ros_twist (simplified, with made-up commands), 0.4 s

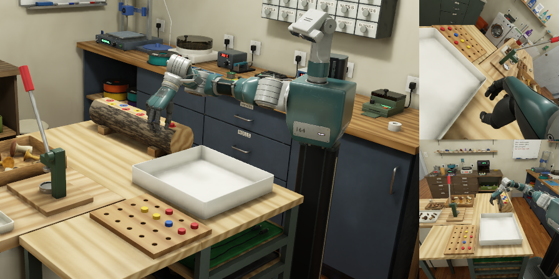R 383 -427 154, -2 0 -100, 99 -13 -2, 34, tips 15 23 125, 24 72 125, 6 72 125, -10 41 66, -22 39 60. Base. Camera 1965 556 800, -84 -42 -34, -47 88 6

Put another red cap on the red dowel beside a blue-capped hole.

twist: {linear: {x: 0.199, y: 0.146, z: -0.029}, angular: {x: -0.02, y: 0.01, z: -0.03}}
gripper: {position: 0.034}
thumb: {thumb_x: 0.000, thumb_y: 0.000, thumb_z: 0.000}
index: {index_x: 0.000, index_y: 0.000, index_z: 0.000}
middle: {middle_x: 0.000, middle_y: 0.000, middle_z: 0.000}
ring: {ring_x: 0.000, ring_y: 0.000, ring_z: 0.000}
little: {little_x: 0.000, little_y: 0.000, little_z: 0.000}
cmd_vel: {linear: {x: 0.000, y: 0.000}, angular: {z: 0.000}}
